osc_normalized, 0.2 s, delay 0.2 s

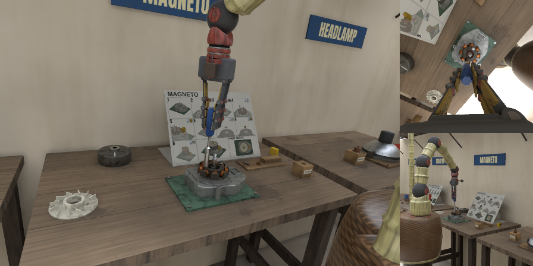R 391 422 229, 0 0 -100, -53 -85 0, 25. Base. Camera -292 526 405, 95 -10 -30, -8 -99 10

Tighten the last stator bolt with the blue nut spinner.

[0.002, -0.001, -0.006, 0.005, -0.004, -0.650, 0.80, 0.000, 0.000, 0.000]
